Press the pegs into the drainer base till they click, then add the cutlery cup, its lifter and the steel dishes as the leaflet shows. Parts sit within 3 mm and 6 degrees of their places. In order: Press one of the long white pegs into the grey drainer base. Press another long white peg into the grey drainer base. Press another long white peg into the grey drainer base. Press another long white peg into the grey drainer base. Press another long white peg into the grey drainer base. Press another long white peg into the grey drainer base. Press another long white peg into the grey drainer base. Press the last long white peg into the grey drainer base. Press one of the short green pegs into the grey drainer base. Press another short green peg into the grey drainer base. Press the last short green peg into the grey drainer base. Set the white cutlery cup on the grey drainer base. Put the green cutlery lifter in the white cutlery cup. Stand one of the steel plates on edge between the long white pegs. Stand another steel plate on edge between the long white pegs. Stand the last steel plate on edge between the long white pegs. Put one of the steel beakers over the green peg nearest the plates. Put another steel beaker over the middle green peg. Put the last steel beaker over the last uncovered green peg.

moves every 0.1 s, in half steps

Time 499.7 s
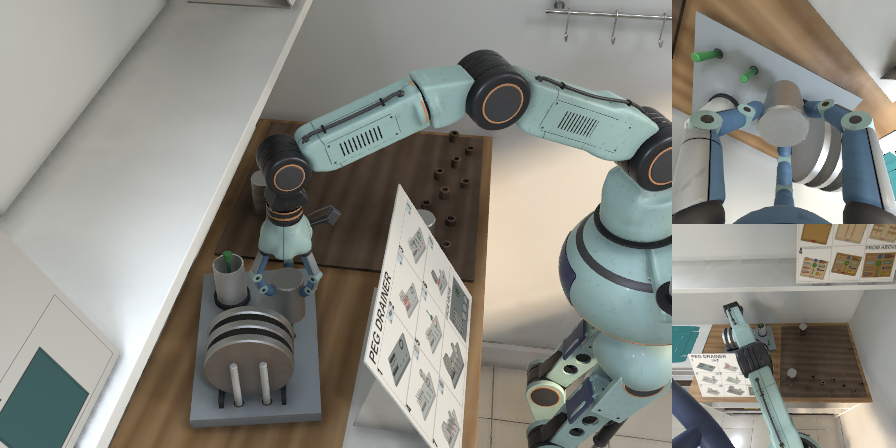C540 R472750509498600500498500400050t500466646i529517646m472516645e555670535

R501558501
R501552501
R500540500
R500526500
R500518500t500517494i479488491
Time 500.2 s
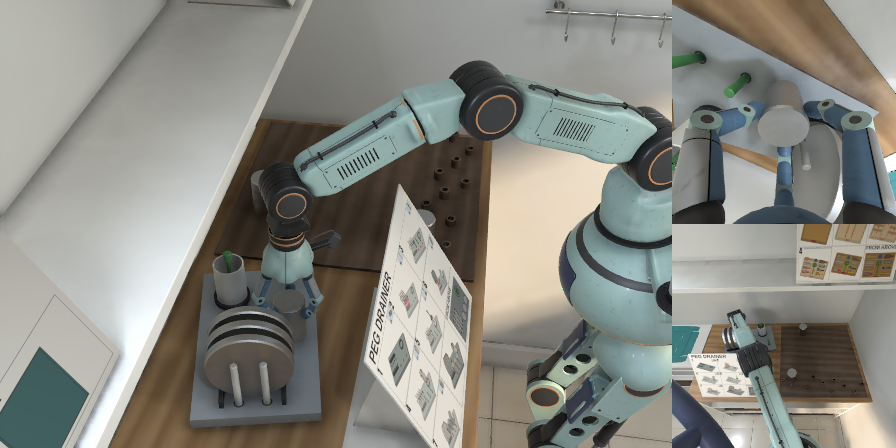C540 R472763509498600500498500400050t500466646i529517646m472516645e553674534

R500514500
R500508500
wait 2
Rt500509497i489493496m512493496
Rt500501500i499500500m501500500
R500504500t500498500i502501500m498501500
Rt500496500i503502500m497502500
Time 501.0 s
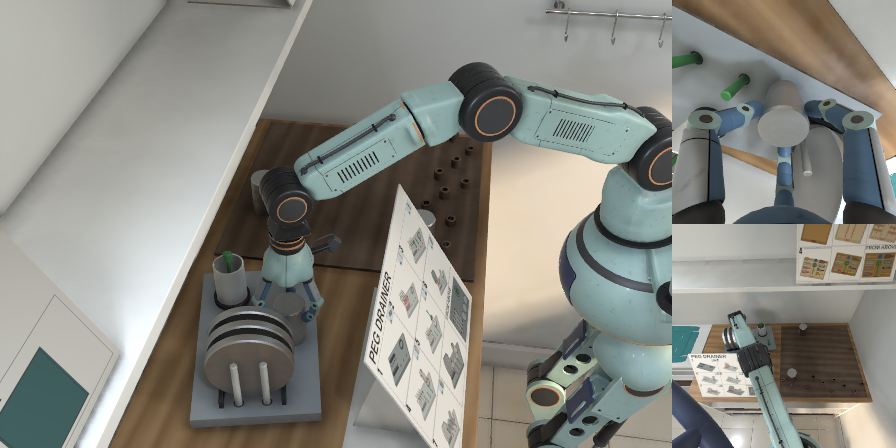C540 R472764509497600500498500400054t500464646i530518646m470517646e552675534

Rt500489500i510506500m490506500
Rt500486500i513507500m485508500
Rt500490501i510506501m489506501
hold
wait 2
R500498500
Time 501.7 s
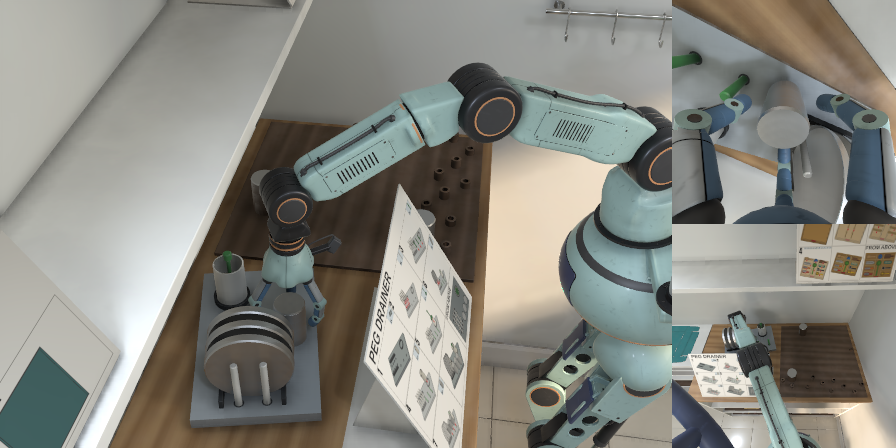C540 R472765509498600500498500400083t500451647i542525647m457525646e552675534

R500496500
R500488500
R500474500
R504462507
R509456522499500499500
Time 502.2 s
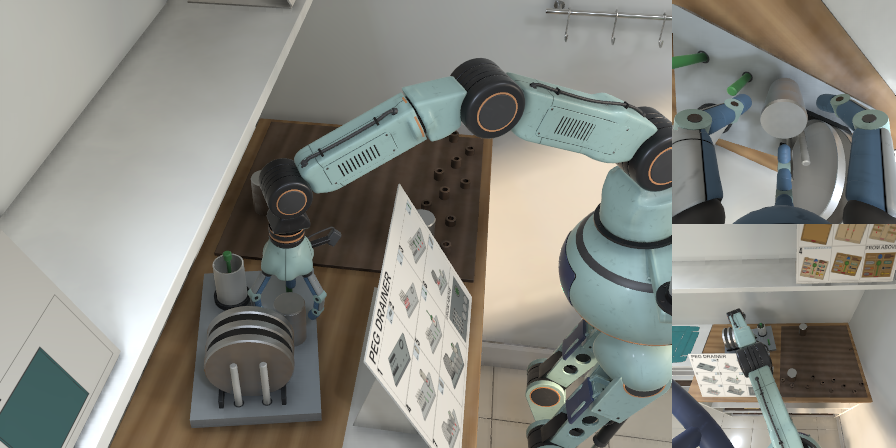C540 R472759509497600500498500400083t500451647i542525647m457525646e553672535

R516460545
R524468572496498498500
R532474590496496496500
R539478597497498494500
R543484599497498494500
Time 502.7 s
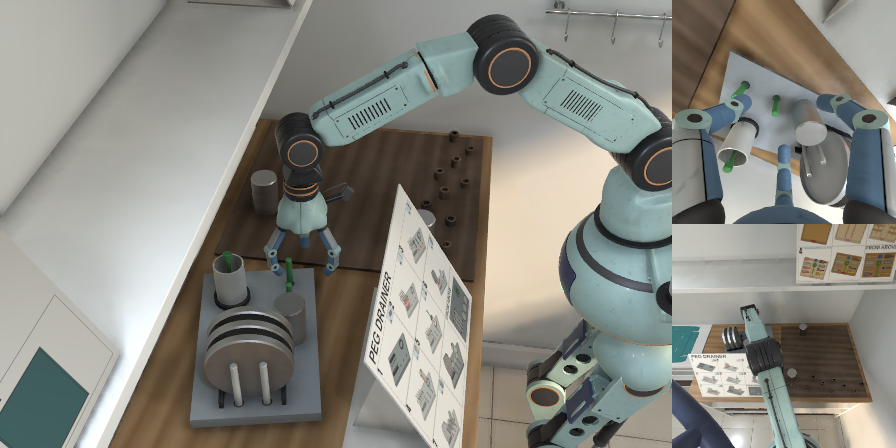C540 R480751529500600497500497400083t500451647i542525647m457525646e560658546

R548490596496496493500
R554494594497496494500
R562498590499498496500
R571500582499498496500
R578504572502496496500
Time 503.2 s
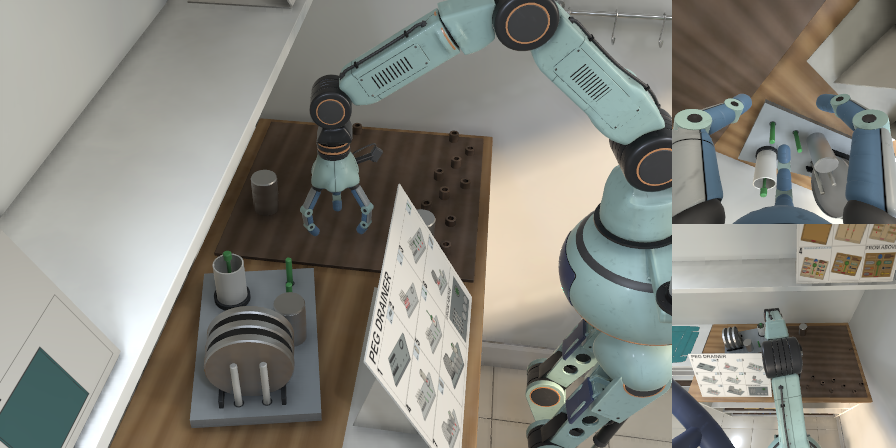C540 R496750554504600494502494400083t500451647i542525647m457525646e570646558

R586508563504496499500
R593510553504498502500
R599514545504498502500
R601518535505498503500
R592520528505498503500
